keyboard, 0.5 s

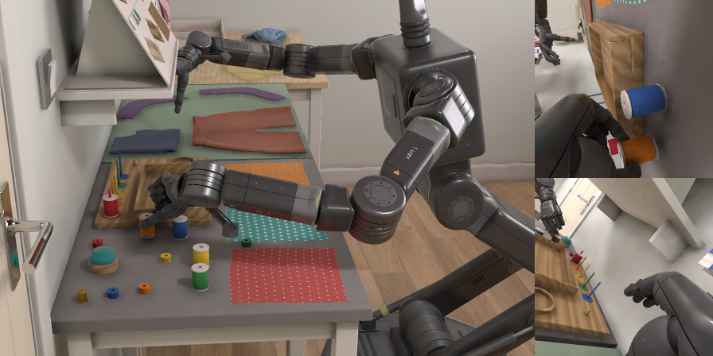R -255 569 1926, -22 82 -53, -32 -57 -76, 96, tips 15 -12 123, 21 106 124, 4 106 125, -13 107 122, -28 104 102. L -233 652 1386, -79 60 14, -17 0 -98, 13, tips 15 -28 124, 15 -68 125, 7 -44 64, -10 -41 57, -21 -40 52. Base. Camera 1478, 0 38 93, 100 0 0

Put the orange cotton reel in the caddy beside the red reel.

L> a18 r57 w57 q13 x13 middle 0 -1 -1 ring -1 -1 -1
